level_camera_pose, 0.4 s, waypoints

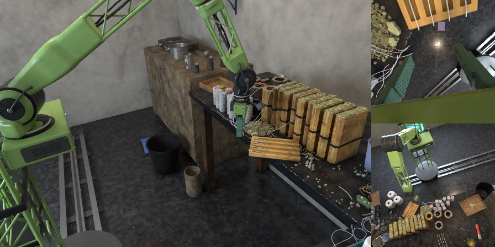R 188 604 994, 0 100 0, -30 0 -95, 78. Base. Camera 1524, -4 49 87, 100 8 0
R547651499500600500470500405078 B500500500

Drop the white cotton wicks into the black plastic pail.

R551657490500600500470500405078
